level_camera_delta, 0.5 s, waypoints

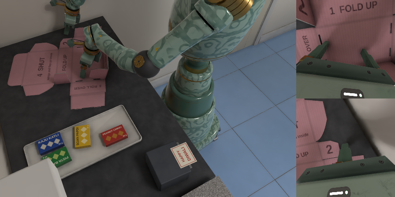R -408 855 1037, -40 91 -6, -14 0 99, 0. L -271 863 805, -31 95 8, 25 0 97, 102. Base. Camera 880, 0 81 59, 100 0 0

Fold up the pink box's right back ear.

R499515500500500500501 L501514500501500499501 B500500500
